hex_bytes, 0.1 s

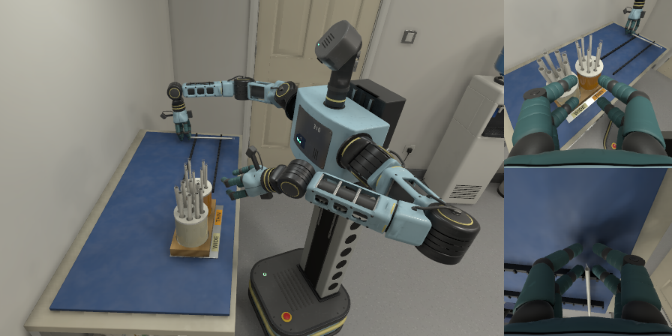R -266 763 1285, 16 98 -9, -4 9 99, 12, tips 19 -14 131, 19 14 131, -19 14 131, -19 -14 131. L -15 532 668, -65 53 55, 65 0 76, 27, tips 19 21 131, 19 -22 131, -19 -22 131, -19 22 131. Base. Camera 795, 4 58 81, 100 -7 0

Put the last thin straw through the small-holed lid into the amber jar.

800800800800800800E918008208008007E88028007E280680081E7FF800800800800800800C28800800800800800800800800800800800800800800800
